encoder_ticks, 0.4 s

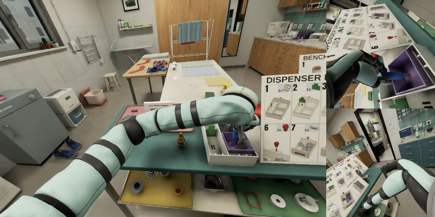R joints -33 54 100 141 -118 86 -105, 297 -469 292, 83 39 -38, 42 -91 -1, 81, tips 13 -10 103, 18 89 104, 3 90 105. L joints 91 29 -53 93 74 -96 45, 598 -42 104, 35 23 -91, -61 79 -4, 10, tips 12 -27 104, 19 -48 105, 5 -53 105. Torso joints 156. Base. Head 25 21. Camera 207 38 436, 73 40 -55, 42 -90 -11
1674,2661,3189,3647,707,3022,853,81,13,-10,103,18,89,104,3,90,105,3082,2381,1447,3109,2893,960,2561,10,12,-27,104,19,-48,105,5,-53,105,156,0,0,2048,2337,2288

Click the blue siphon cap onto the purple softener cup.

1674,2661,3189,3648,707,3022,853,81,13,-10,103,18,89,104,3,90,105,3054,2376,1434,3113,2856,984,2557,0,12,-37,101,19,-45,104,5,-47,103,156,0,0,2048,2336,2288
